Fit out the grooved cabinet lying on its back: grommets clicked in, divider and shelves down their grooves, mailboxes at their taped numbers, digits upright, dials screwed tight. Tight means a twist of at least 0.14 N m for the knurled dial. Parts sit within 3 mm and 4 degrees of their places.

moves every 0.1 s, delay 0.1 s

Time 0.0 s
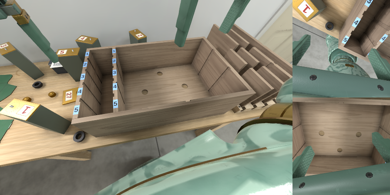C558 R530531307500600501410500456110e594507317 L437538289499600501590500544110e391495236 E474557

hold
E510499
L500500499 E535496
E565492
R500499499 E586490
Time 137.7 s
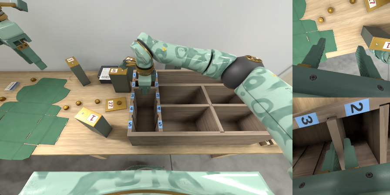C555 R499604330501600501498499600012e567552307 L405559324501600500589500454058e371523263 E500554

R500510500e499510498
R501506500
hold
hold
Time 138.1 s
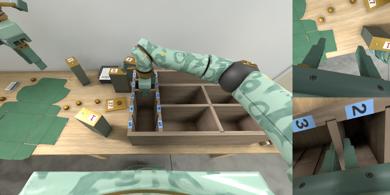C555 R499607330501600501498499600012e567555306 L405559324501600500589500454058e371523264 E500554

hold
R501504500500500500529
hold
hold
hold
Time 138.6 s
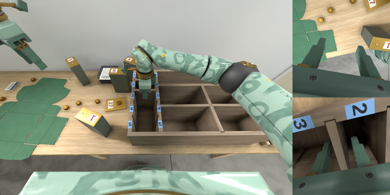C555 R499608330501600501498499600041e567556306 L405559324501600500589500454058e371523263 E500554

hold
hold
hold
hold
R500484499
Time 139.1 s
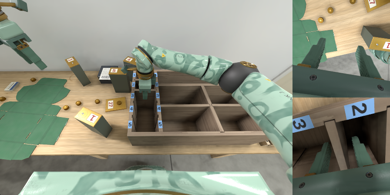C555 R499608330501600501498499600041e567556306 L405559324501600500589500454058e371523263 E500554

R500468499
R501456499
R506454499500501500500
R522464499500506500500
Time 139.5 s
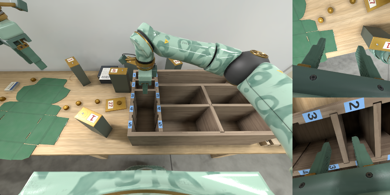C555 R500594330500600501498499600041e568549307 L405559324501600500589500454058e371523263 E500554

R539478499499511500500e534492495
R549491499499514500500e542501491
R553498498500515499500e546504487
R554501498500515499500
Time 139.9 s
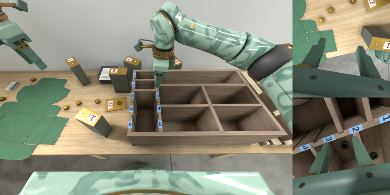C555 R519586330500600501517499598041e586544304 L405559324501600500589500454058e371523263 E500554

R554501498499515500500
R554502499499515500500
R554502499500515499500
R554501499500515499500
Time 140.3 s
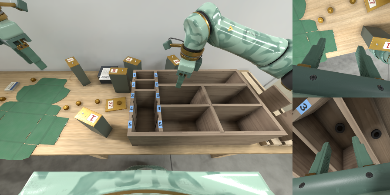C555 R542586329500600501539499592041e605544295 L405559324501600500589500454058e371523263 E500554

R553501498499515499500
R553501498499515500500
R553501498500515500500e529502470
R552500499500515499500e526502470
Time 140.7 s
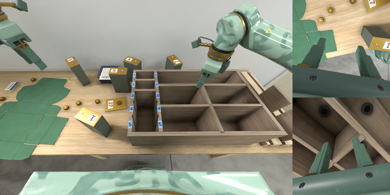C555 R563587329500600500556500583041e616544285 L405559324501600500589499454058e371523263 E500554

R552500499500515499500
R552501499500515500500
R552501498500514500500
R553500499500514499500
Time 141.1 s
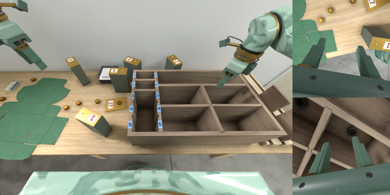C555 R585587328500600500573500568041e627544272 L405560324501600500589500454058e371523263 E500554

R553500499500515499500
R552501499500515500500
R552501499500515500500
R553500499500515500500
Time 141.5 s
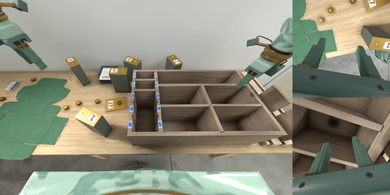C555 R611588328500600500588500548041e633542260 L405560324501600500589500454058e371523263 E500554

R553500499500515499500
R553500499500514499500
R552500499500514500500
R553501499500515500500
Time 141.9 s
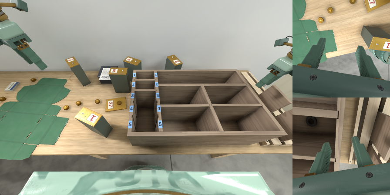C555 R634588327499600500596501528041e635541256 L405560324501600500589500454058e371523263 E500554

R552501499501515499500
R548501499501514499500
R541500500500512499500
R531500501500509499500
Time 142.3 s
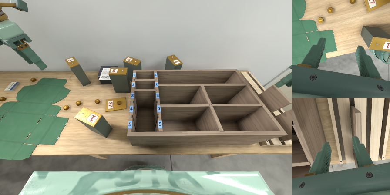C555 R653588327500600500600500509041e635541257 L405559324501600500589500454058e371523263 E500554

R520500501500506500500
R510500500
hold
hold
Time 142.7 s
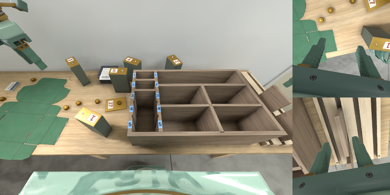C555 R661588327499600500600501502041e633541260 L405560324501600500589500454058e371523263 E500554

hold
hold
hold
R500499501
hold
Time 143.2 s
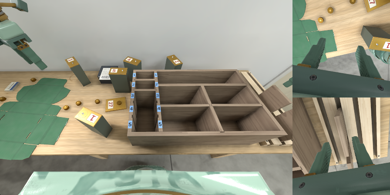C555 R661588327500600500600500502041e633541261 L405560324501600500589500454058e371523263 E500554

hold
R499500500
hold
R500502499
R500511495
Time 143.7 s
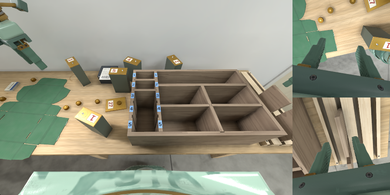C555 R660588327500600500600500502041e633541261 L405560324501600500589500454058e371523263 E500554

R501521491
R501524492
R500521496
R500519499
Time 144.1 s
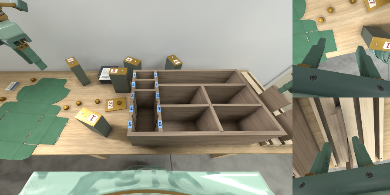C555 R660597325500600500600500502041e634543258 L405559324501600500589500454058e371523263 E500554

R500519499
R500519499
R500517500
R500510500
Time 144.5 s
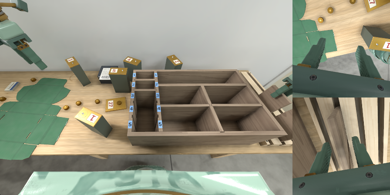C555 R661606324500600500600500502041e634546257 L405559324501600500589500454058e371523263 E500554

hold
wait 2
R500499500500500500460
hold
hold
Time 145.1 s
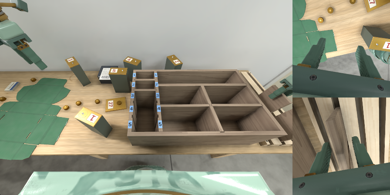C555 R661607324500600500600500502041e634547258 L405560324501600500589500454058e371523263 E500554

hold
hold
hold
hold
hold
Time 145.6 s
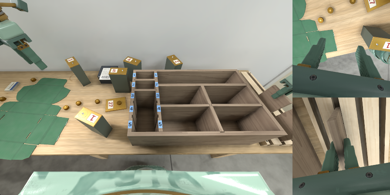C555 R661607325500600500600500502012e634547258 L405560324501600500589500454058e371523263 E500554

R500498499
R500488499
R500475499
R499467499
R499463500
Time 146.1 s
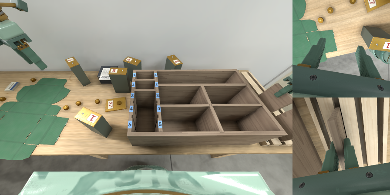C555 R661602324500600500600500502012e634545257 L405559324501600500589500454058e371523263 E500554

R500456500
R500449499
R500446499
R499445500
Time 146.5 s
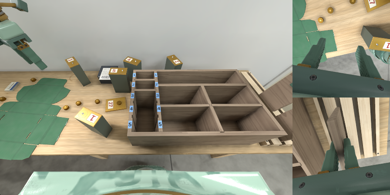C555 R660584324500600500600500502012e634539258 L405560324500600500589500454058e371523263 E500554

R498446500500499499500e495473509 Le501500500
R494448500500498499500e495469506 Le501500500
R478461498500494500500e499476496 Le501500500
R461478496500489500500e503488487
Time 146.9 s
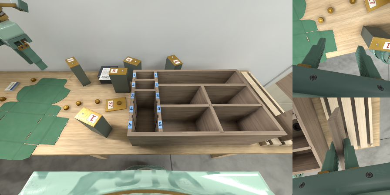C555 R659561325500600500600500503012e632528261 L405560324500600500589500454058e371524263 E500554

R451491495500486500500e505495483
R447499495500485500500e504498487
R445502495499485501500
R445503495499484501500
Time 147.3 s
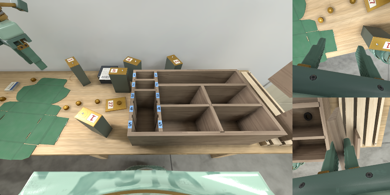C555 R637555323501600500597499524012e634524254 L405559324500600500589500454058e371524263 E500554

R445502496500484501500
R445503495500485501500
R445502496500485500500
R445502496500484500500
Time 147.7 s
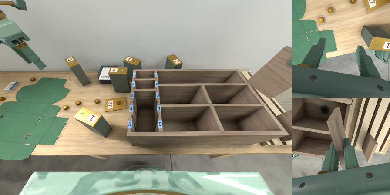C555 R617556321501600500590499543012e634525255 L405559324500600500589500454058e371523263 E500554

R444503496500484501500
R444503495500485501500
R445503496500485501500
R445502496500484501500
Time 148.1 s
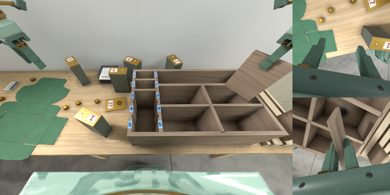C555 R594557320501600500578499562012e631523262 L405559324500600500589500454058e371523263 E500554

R444502496499484501500
R444502496500485501500
R444503496500484501500
R444503495500484501500
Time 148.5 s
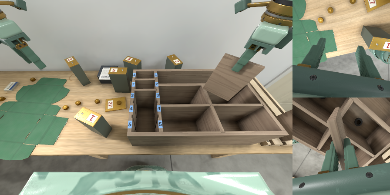C555 R568558318501600500560499580012e621521277 L405559324500600500589500454058e371523263 E500554

R444503495500485501500
R445503496500485501500
R445502496500484501500
R444502496500484501500
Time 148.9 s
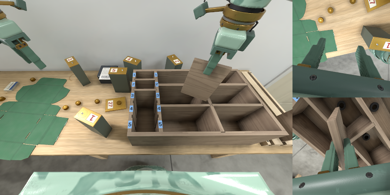C555 R547559316501600500543499590012e611519287 L405559324500600500589500454058e371523263 E500554

R443502496500485501500
R443502496500485502500
R445502495500485502500
R447503495500485502500e453504518
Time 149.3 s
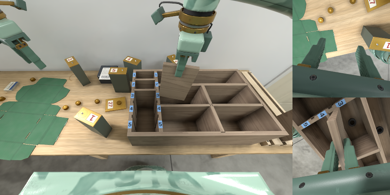C555 R524560315501600500521499598012e593517299 L405559324500600500589500454058e371523263 E500554

R454502496499487501500
R462502497499489501500
R474501497500493502500
R483500498500496502500
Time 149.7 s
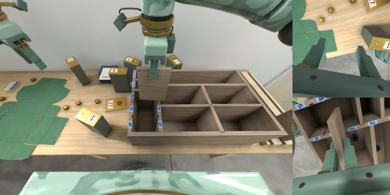C555 R503562314501600500501500600012e573518305 L405559324501600500589500454058e371524263 E500554

R492499499500498501500
hold
hold
hold
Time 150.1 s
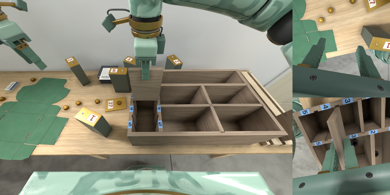C555 R500562314500600500498500600012e571518305 L405559324501600500589500454058e371524263 E500554

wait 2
R501500498
hold
R500499499
hold
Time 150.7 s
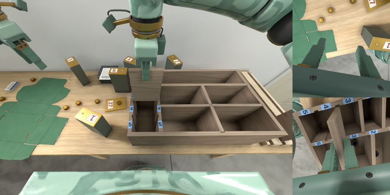C555 R500562313500600500498500600012e571518305 L405559324501600500589500454058e371524263 E500554

hold
R499504499501500500500
R497508498
R498509498
R499508499
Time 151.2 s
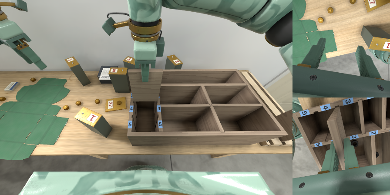C555 R499564313500600501498499600012e571520306 L405559324501600500589500454058e371524263 E500554

R500508499
R500507499
R500504500
R500501500
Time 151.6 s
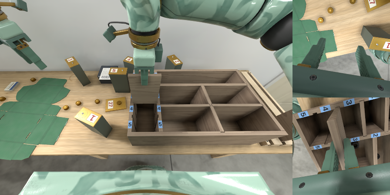C555 R499568313500600501498499600012e571521306 L405559324501600500589500454058e371524263 E500554

hold
hold
R500514499
R500530499
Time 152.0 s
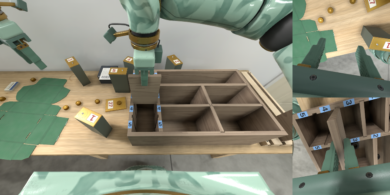C555 R499569313500600501498499600012e571522306 L405559324501600500589500454058e371524263 E500554

R500539500
R500541500
R500542500
R501542500e501530501
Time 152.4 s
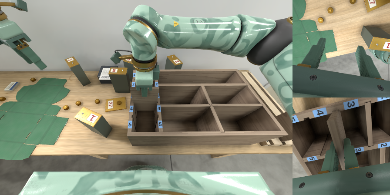C555 R499588313500600501498499600012e571534308 L405559324501600500589500454058e371524263 E500554

R501539500
R500535500
R500525500
R500516500
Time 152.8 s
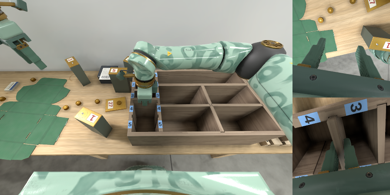C555 R499602313500600501498499600012e571543307 L405559324501600500589500454058e371524263 E500554

R500512500
R500510500
R500505501
hold
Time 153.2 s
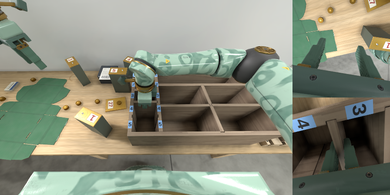C555 R499607313500600501498499600012e571546307 L405559324501600500589500454058e371524264 E500554

hold
hold
R500504500500501500529
hold
hold
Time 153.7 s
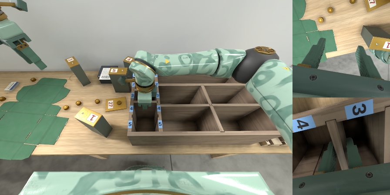C555 R499607313500600501498499600035e571546307 L405559324501600500589500454058e371524264 E500554

R500499500
R500493499
R500484499
R501475499
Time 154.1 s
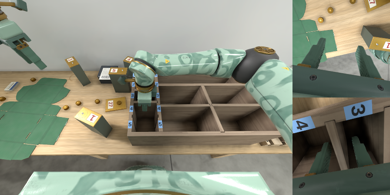C555 R499606313500600501498499600041e571546307 L405559324501600500589500454058e371524263 E500554

R501469500
R501468499
R500471499499499500500
R500480499
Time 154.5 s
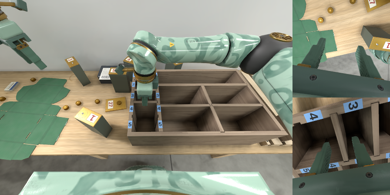C555 R499593313500600501498499600041e572538308 L405559324501600500589500454058e371524263 E500554

R500490499
hold
hold
R500500500
B496501500
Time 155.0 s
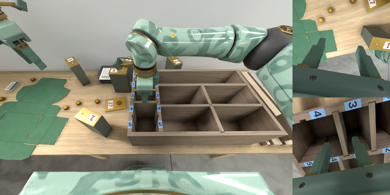C555 R499589313500600500498500600041e571535308 L405559324501600500589500454058e371524263 E500554

B486505501
B473509501
B461513502
B455515502
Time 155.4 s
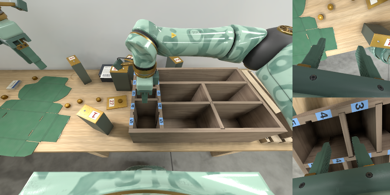C555 R499590313500600500498500600041e570535304 L405559324500600500589500454058e370523260 E500554

B456515502
B463513501
B475508501
B490503500
